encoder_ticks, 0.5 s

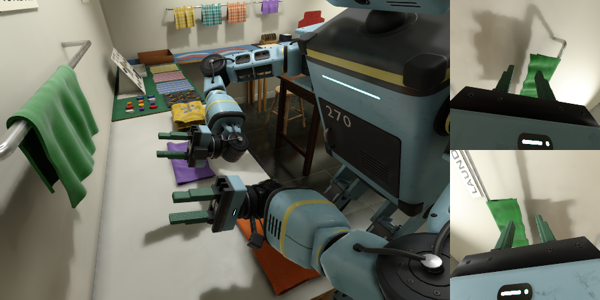R joints 108 32 -119 114 -35 -96 26, 589 -140 1026, 96 -1 29, 29 0 -96, 44. L joints 104 25 -114 110 -35 -98 22, 587 89 1025, 96 1 29, -29 2 96, 44. Torso joints 426. Base. Camera 585 399 1349, -25 -79 -56, -94 33 -5
3281,2413,696,3344,1648,955,2343,44,3235,2333,755,3300,1654,938,2301,44,426,0,0,2048

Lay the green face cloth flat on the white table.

3250,2395,701,3251,1539,950,2380,44,3222,2303,738,3205,1560,933,2344,44,426,0,0,2048
